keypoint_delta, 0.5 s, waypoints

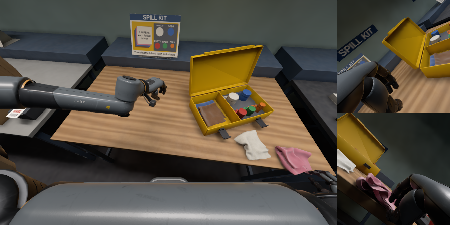R 712 635 58, 8 71 70, 8 -70 71, 16, tips 17 31 123, 25 63 125, 6 64 124, -13 41 66. L -44 420 402, 13 96 23, -51 26 -82, 23, tips 17 -27 124, 25 -67 125, 6 -66 124, -13 -40 67. Base. Head 0 55. Camera 656, 0 82 57, 100 0 0

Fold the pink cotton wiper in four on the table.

R501500512500504497501497503t500497500i501501500m500500500r500500500 L500500500498501496502499504t500500500i500500500m500500500r500500499 B500500500
